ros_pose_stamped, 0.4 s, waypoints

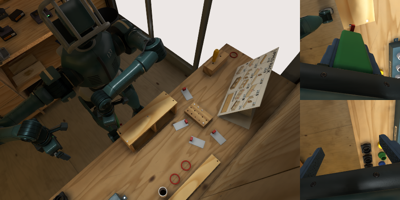R 291 -373 345, 0 0 -100, 100 0 0, 110. L 343 -132 305, 0 -2 -100, 88 -48 1, 42. Base. Camera 767 -203 1147, -40 28 -87, 68 73 -8
right_pose: {position: {x: 0.2909, y: -0.3731, z: 0.3454}, orientation: {x: -0.706, y: -0.709, z: -0.003, w: 0.000}}
right_gripper: {position: 0.1100}
left_pose: {position: {x: 0.3426, y: -0.1322, z: 0.3046}, orientation: {x: 0.860, y: 0.509, z: -0.005, w: 0.009}}
left_gripper: {position: 0.0418}
base: {forward: 0.0000, left: 0.0000, turn_left: 0.000}

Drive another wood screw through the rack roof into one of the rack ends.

right_pose: {position: {x: 0.2924, y: -0.3737, z: 0.3449}, orientation: {x: -0.706, y: -0.709, z: -0.003, w: 0.001}}
left_pose: {position: {x: 0.3426, y: -0.1323, z: 0.2894}, orientation: {x: 0.864, y: 0.503, z: -0.002, w: 0.005}}
left_gripper: {position: 0.0316}
base: {forward: 0.0000, left: -0.0002, turn_left: 0.000}
